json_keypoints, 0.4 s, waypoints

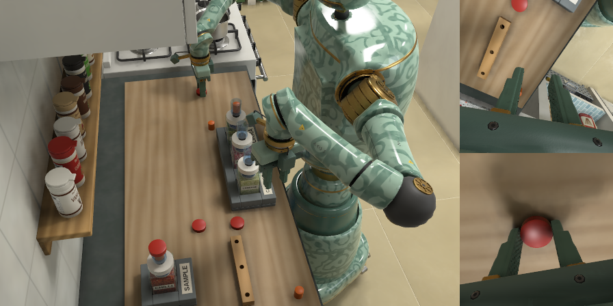R 404 -300 24, 1 1 -100, 9 -100 0, 37. L 301 341 241, 0 0 -100, -96 -28 0, 32. Base. Camera 517 1011 1037, -11 -69 -71, -99 16 0
{"right": {"points": [403.2, -300.7, 144.3, 401.5, -271.7, 24.4, 406.5, -328.4, 24.2]}, "left": {"points": [300.7, 341.1, 360.8, 275.9, 334.2, 240.7, 325.6, 348.8, 240.8]}, "base": [0.0, 0.0, 0.000]}

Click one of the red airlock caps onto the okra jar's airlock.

{"right": {"points": [401.0, -291.8, 166.6, 399.4, -271.3, 46.7, 404.0, -311.1, 46.6]}, "left": {"points": [300.6, 341.2, 360.5, 275.8, 334.2, 240.5, 325.4, 348.8, 240.5]}, "base": [0.1, 0.0, 0.000]}
